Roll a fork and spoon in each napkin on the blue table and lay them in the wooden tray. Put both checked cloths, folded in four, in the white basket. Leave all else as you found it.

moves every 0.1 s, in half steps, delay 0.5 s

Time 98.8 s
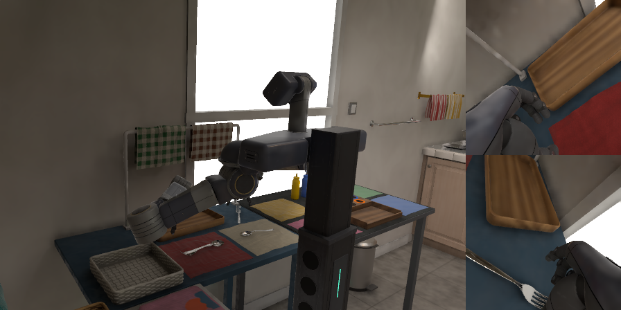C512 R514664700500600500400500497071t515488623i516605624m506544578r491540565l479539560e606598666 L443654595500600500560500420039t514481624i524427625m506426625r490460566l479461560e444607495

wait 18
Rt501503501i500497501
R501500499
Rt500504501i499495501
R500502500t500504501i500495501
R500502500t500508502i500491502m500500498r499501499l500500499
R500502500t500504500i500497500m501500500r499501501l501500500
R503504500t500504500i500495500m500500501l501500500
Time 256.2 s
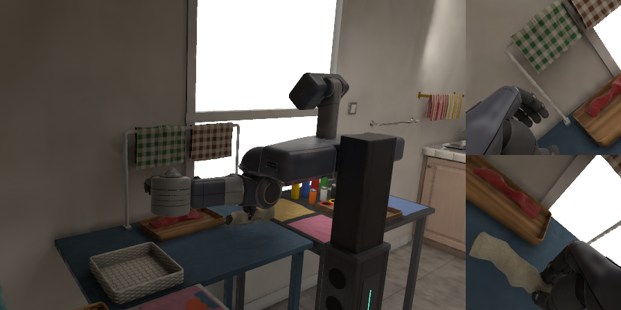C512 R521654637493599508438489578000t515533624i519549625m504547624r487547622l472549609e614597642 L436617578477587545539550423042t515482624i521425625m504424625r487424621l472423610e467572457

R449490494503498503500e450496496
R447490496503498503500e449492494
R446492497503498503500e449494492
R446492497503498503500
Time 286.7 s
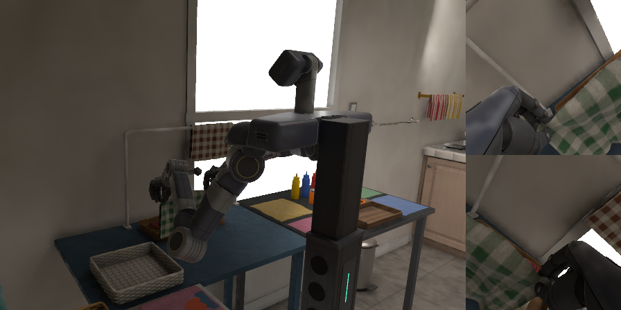C512 R479628636483597520436474572000t516545622i521558625m504557624r488551621l472555609e563579660 L436628603486597522551526418000t516455622i521442625m504445624r487449621l472445610e473629507

R511526488503500503500 L510526487504500502500
R513524484504500505500e496512495 L513526484504500505500
R515524480504500505500 L515524480504500505500
R518524478507500505500 L517524476505500503500
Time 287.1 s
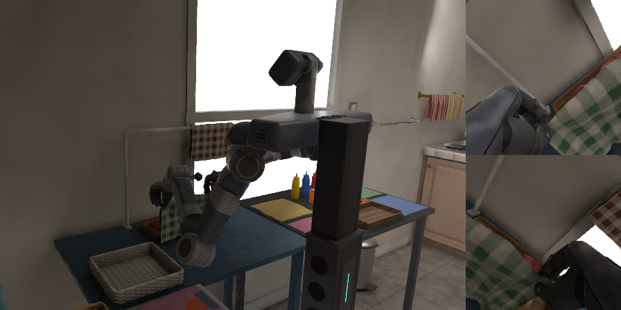C512 R480634635481596521436472571000t516545622i521558625m504557624r488551621l472555609e563582659 L437633602485596523551528418000t516455622i521442625m504445624r487449621l472445610e480632506

R521524475507500505500 L520524473505500503500
R522524474507500505500 L523524471507500505500
R524526472504500505500 L521524472507500505500
R522526474504500505500e490520488 L521524475507500505500
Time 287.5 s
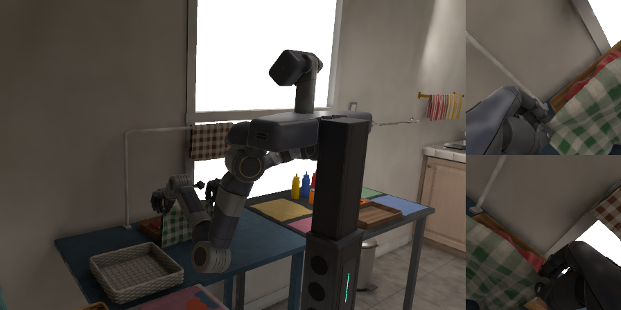C512 R482639632479595523437469571000t516545622i521558625m504557624r488551621l472555609e563585659 L439639600483595526550531419000t516455622i521442625m504445624r487449621l472445610e489636505

R521526475507500505500e486518486 L522528474505500503500e603472571
R521528472507500505500e486522483 L523530471505500503500
R520528471507500505500 L521530469504500505500
R520528471505500503500 L521530469504500505500
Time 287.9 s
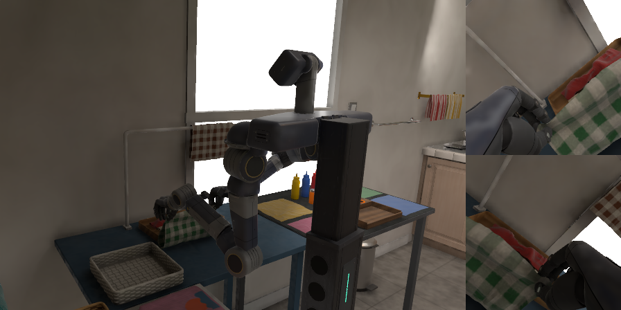C512 R486644627475593527438463569000t516545622i521558625m504557624r488551621l472555609e561590656 L442644594481593531549537421000t516455622i521442625m504445624r487449621l472445610e514640512

R521528472504500505500 L520528471505500503500
R521528472505500506500 L521528472505500503500
R521528472507500505500 L521528472505500503500
R521526472505500503500e487524477 L520528471505500503500
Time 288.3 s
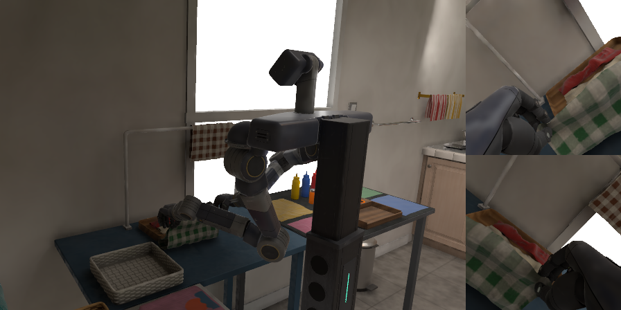C512 R490650621472591531439458568000t516545622i521558625m504557624r488551621l472555609e559595653 L447650589478591536548542423000t516455622i521442625m504445624r487449621l472445610e538634528

R521526472505500503500e487524477 L520526471505500503500
R521526472504502505500e491526476 L521526472505500503500e520484509
R521524472504500505500 L520524473505500503500e518482519
R521522475505500503500e504532476 L520522473505500503500e512484518
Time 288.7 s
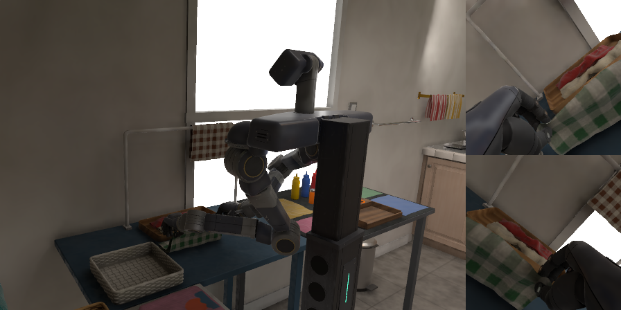C512 R494656616468588535441453566000t516545622i521558625m504557624r488551621l472555609e557601649 L451656583475589539547546425000t516455622i521442625m504445624r487449621l472445610e548629530

R519520476505500503500e519540476 L520520473504500505500e512490511
R519518476504500505500e528542477 L518518475503500503500e509492505
R519516476503500503500e531538477 L519516476504500502500e507492502
R519514476504500502500e529534476 L518514478e505494503
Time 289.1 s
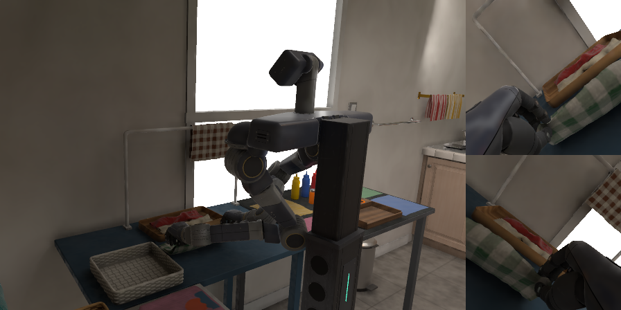C512 R499662610466586538443449564000t516545622i521558625m504557624r488551621l472555609e554607644 L455662577473586543546551427000t516455622i521442625m504445624r487449621l472445610e554625531

R518512478e526530478 L516512479503500500500
R516510479501500502500e520524481 L516510479503500500500
R513508481501500502500e516520482 L515510480503500503500
R512508483503500503500e516518484 L513508481
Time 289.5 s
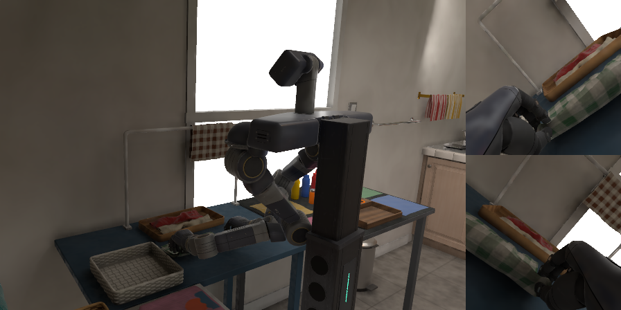C512 R503667604463584541444445562000t516545622i521558625m504557624r488551621l472555609e559617637 L460667572470583546544555429000t516455622i521442625m504445624r487449621l472445610e557622534

R508506488e511512488 L508504488
L503502495
hold
R502498499
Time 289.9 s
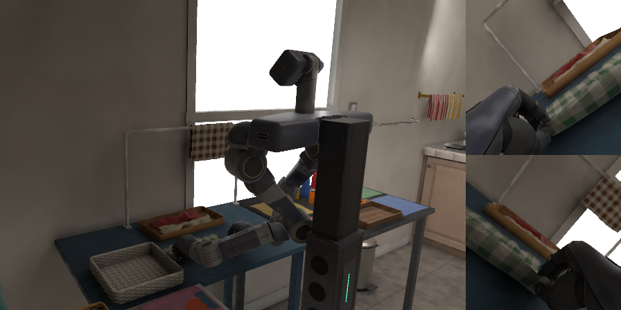C512 R506669600462582542445443561000t516545622i521558625m504557624r488551621l472555609e564623633 L463669567469582548544557430000t516455622i521442625m504445624r487449621l472445610e559620535

hold
hold
R502500499497500497500t501511495m500497499 L502498499497502497500
R500500500492500494500t500504498i500493498m500499500r499503500l500502500 L500498500492502494500t500497499i499505498m500499500r500497500l500497500e498500510
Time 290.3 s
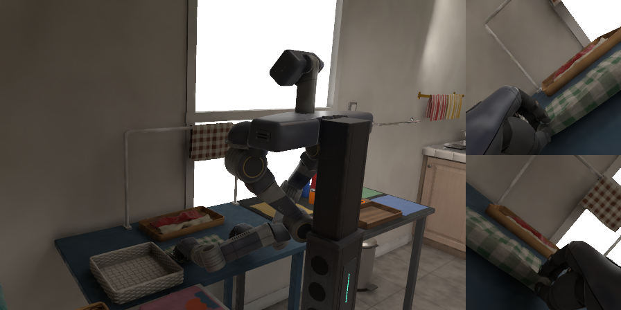C512 R507670598461582543445442561000t516545622i521558625m504557624r488551621l472555609e565624631 L464670566469582548543557431000t516455622i521442625m504445624r487449621l472445610e559620535

R500498500485500489500t500492501i500502500m500505501r499509500l500506500 L500498500485500491500t499509502i500498500m500494501r500490501l500494500
R500498500483500486500t499489502m500504501 L501498502481500490500t499513503i500496501m500493502l500492500
R500498500483500486500t499480502i500512500m500513501r500516501l501513500 L501496502480500488500t499521503i500489501m500487502r501490500l500488500
R502498499484500484500t500485501m500509500r500511501l500511500 L502498499481500487500t499515501r500490500l500490500
R503498495484500484500i500508500r500509500 L503500495483500488500t500508500i500494500m500494500r500492500l500492500
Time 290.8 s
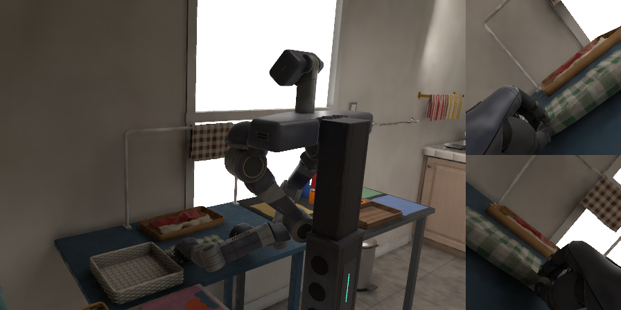C512 R507670598462582542445443561000t516545622i521558625m504557624r488551621l472555609e565624631 L464670566470583548544556430000t516455622i521442625m504445624r487449621l472445610e559620535

R507500489484500487500t500499500i500501500m500501500r500501500 L507500489484500490500t500501500i500500499m500500499r500496500l500498500
R511502485485500489500t500499500i500501500m500501500r500502500l500502500 L511500485485500491500t500501500i500499500m500499500r500498500l500498500
R513504481487500487500m500501500 L514502483485500491500r500498500e502494509
R516504479488500489500 L518504480485500491500i500498500e503492516
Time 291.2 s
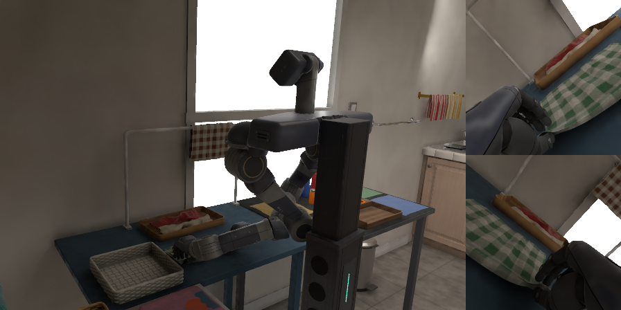C512 R508670598472591531439459568019t515530624i521564625m504565626r487564622l472565610e568622635 L464670566478591535548541422021t515471625i521435626m504435626r488438621l472434610e559620535

R516502479488500489500t500499500m500501500l500501500 L515504480487500490500l500499500e501494517
R513502484490500490500 L513502484488500492500e499496511
R508498488491500492500t500498500i500502500m500502500r500502500l500503500 L510498487489500493500t500502500i500498500m500498500r500498500l500497500
R505488493492500494500t500498500 L506488492491500495500
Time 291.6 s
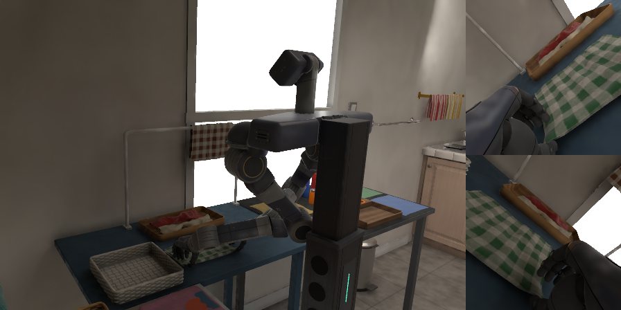C512 R510671596482596520436473572029t515525624i521569625m504569625r487569622l472571609e570622636 L466671563485596523551527418029t515475624i521432625m504431625r488431621l472429610e559619535

R502474496493500495500t500496500i500503500m500503500r500503500l501504500 L502474496493500495500t500503500i500497500m500497499r500497500l500496500
R502460499496500495500 L502458499495500497500
R502452499496500495500t500496500i500503500m500504500r500503500l500503500 L500450500495500497500t500504500i500497500m500496500r500497500l500497500
R500456497496500495500 L502456499e491506502
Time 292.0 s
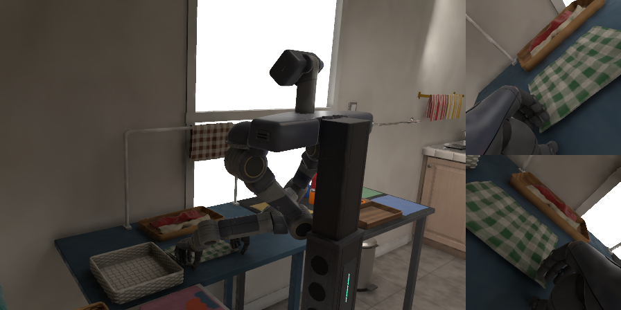C512 R513672592489599512434484574031t515524624i521570625m504570625r487570622l472572609e572623635 L469671559492599513552516416031t515476624i521430625m504430626r488430622l472428610e560618538

R500466497i500502500m500502500e491498502 L500468497497500497500i500498500e493506504
R502482499 L502482499499500498500
R502494499500500500500
hold
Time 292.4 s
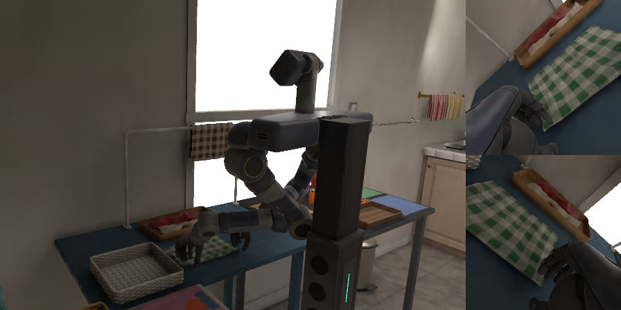C512 R513666591493599507434490574037t515521624i521573625m504573625r487573622l473576609e572623635 L470666558494599508553510416036t515479624i521428625m504428625r488427622l472424610e559619537

hold
hold
hold
R499500498 L499500498
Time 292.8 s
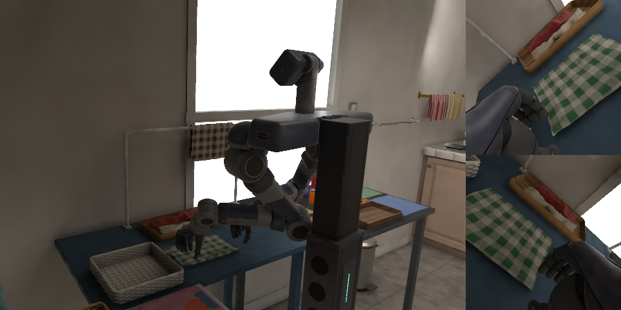C512 R513659591495600506434493574042t515519624i521575625m504575625r487575622l472577609e571623635 L470659558496600506553507415042t515482624i521425625m504425625r488425622l472423610e558620537

hold
L500500497
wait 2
L502500499
R500498497500498500500t500498500i500501500m500501500r500502500l500502500 L500500500500502500500t500501500i500498500m500499500r500498500l500498500
R499498498500496500500 L498498504500504500500
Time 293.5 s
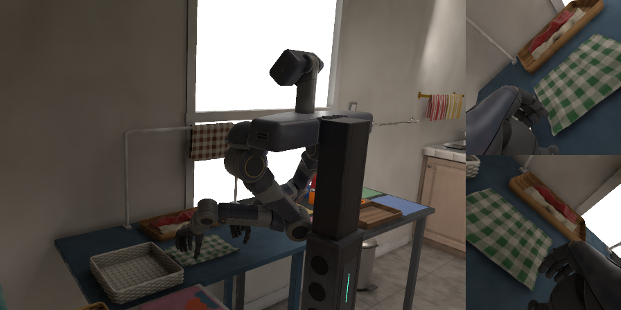C512 R513659591495600505433493574042t515519624i521575625m504575625r487575622l472577609e571623635 L470659558496600506553507415042t515482624i521425625m504425625r488425622l472423610e558620537

R499498498500490500500t500497500i500503500m500503500r500503500l500503500 L496494508500510500500t500503500i500497500m500497500r500497500l500497500
R499496498500484500500 L493492511498516501500
R496494498499478498500t500497500i500503500m500503500r500503500l500503500 L488492517500522500500t500503500i500497500m500497500r500497500l500497499
R496492498499474498500 L486490524499526498500i500498500
R495492497499470498500t500497500i500503500m500503500r500503500l500503500 L485488526499530498500t500503500i500497500m500497500r500497500l500497500
R493492498499468498500 L484486528500532500500
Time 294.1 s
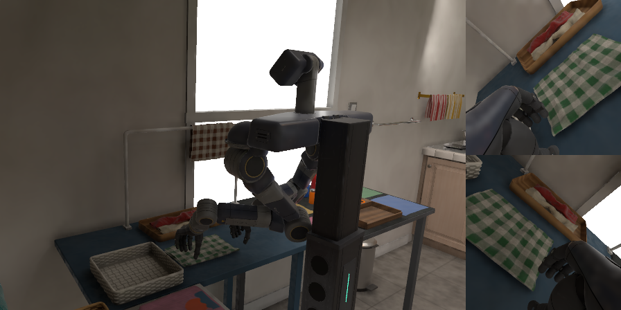C512 R513659591495600505432493573044t515517624i521576625m504576625r487577622l472579610e571622636 L469659559496600506551507414044t515482624i521423625m504424625r487423622l472421610e556622536

R493492498499466498500t501497500i500503500m500503500r500503500l500503500 L484486531500534500500t501503500i500497500m500497500r500497500l500498500
R493492498499464498500e503452542 L484488534500536500500l500499500
R492492496499462498500t500497500i500503500m500503500r500503500l501502500 L483490532500538500500t500503500i500497500m501497500r500497500l500497500
R490494498500464500500t500498500 L484490531500538500500
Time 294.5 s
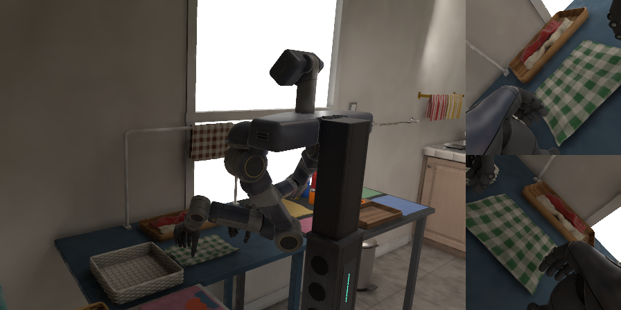C512 R512658590495600504422494562049t514515624i521579625m504579625r487579622l472582610e571618641 L467657563497600505538506408049t514485624i521421625m504421626r487420622l472418609e548628531

R490496498500466500500t500497500i500503500m500503500r500503500l500502500 L486492530499534498500t500504500i500497500m500497500r500497500
R490496498499468498500 L490494529499532498500l500499500
R487498497499468498500 L491496530500530500500t500502500i500499500e410488463
R483502496500468500500 L495500532501530502500e419484474
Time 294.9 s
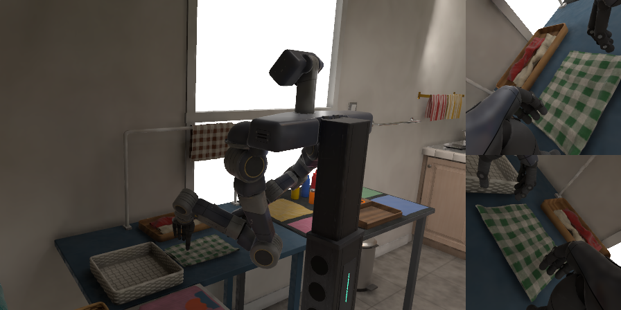C512 R510657590496600502408495540055t515512624i521582625m504582625r487582622l472585610e572610649 L463655570499600505513505401055t515488624i521418625m503418625r487417622l472416609e529638521

R478506492500468500500 L498508535501532502500
R473510489500468500500e470458511 L503512542501534502500
R468514490500466500500 L506516545500534500500
R464516488500464500500 L510520546500536500500
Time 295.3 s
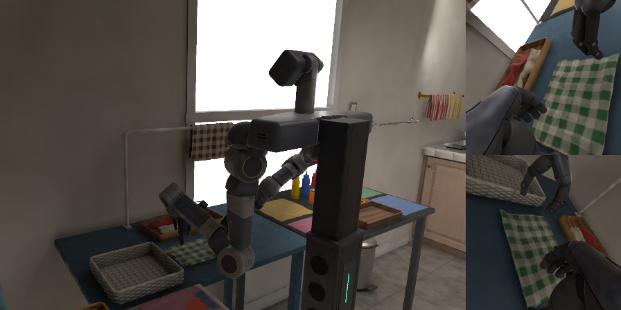C512 R507656590497600501401497511061t515509624i521585625m504585625r487586622l472588609e573598656 L460653577501600503483503402062t515492624i521415625m504415625r487414622l472413609e501638507

R461516488499464498500 L512524549501536502500
R460518486499466498500 L515524550501534502500
R460520486500468500500 L517524549501532502500
R463518486500470500500 L516522544500530500500
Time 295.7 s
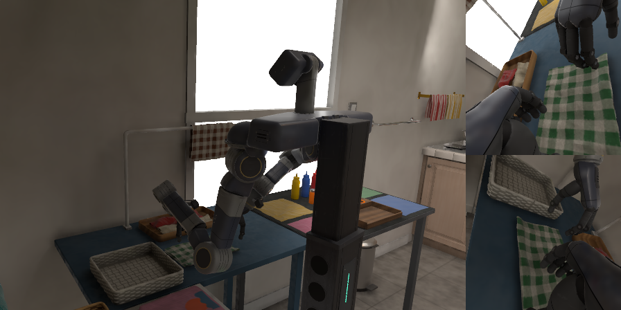C512 R503657588497600500401497489062t515508624i521585625m504585625r487586622l472588610e569591658 L459655585501600503462503408063t515492624i521415625m504414625r487414622l472412609e489635505

R467516488500474500500 L515520540500526500500
R471514490498478501500e444454473 L514518533501522502500
R480510491498482501500e452458473 L512514524501516502500
R488506495500488500500e462466476 L508508516500510500500
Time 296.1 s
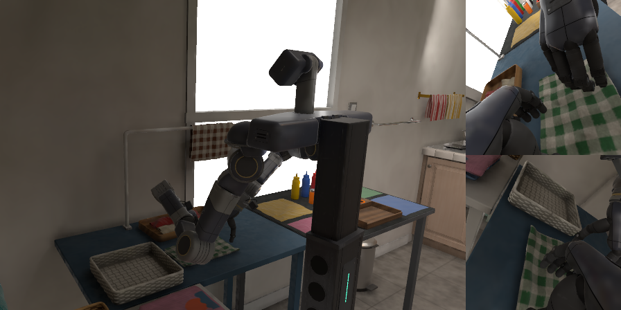C512 R494661586498600499407498463062t515508624i521585625m504585625r487586622l472588610e558581658 L462660595501600502438502421063t515492624i521415625m504414625r487414622l472412609e476630511

R495504497e480482485 L506504511500506500500e490492513
R499502498500498500500
hold
R504500499
